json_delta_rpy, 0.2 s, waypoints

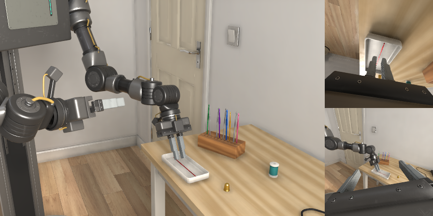R 556 -220 287, 18 97 -15, 93 -13 34, 110. L 632 84 34, 38 -28 -88, 59 81 -1, 14. Camera 1032 -848 543, -42 85 -32, 90 44 0

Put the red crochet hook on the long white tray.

{"right": {"position": {"x": -0.2, "y": -0.2, "z": 0.1}}, "left": {"position": {"x": -0.5, "y": 0.4, "z": 6.4}, "rotation": {"roll": 0.0, "pitch": 0.1, "yaw": 0.0}}}
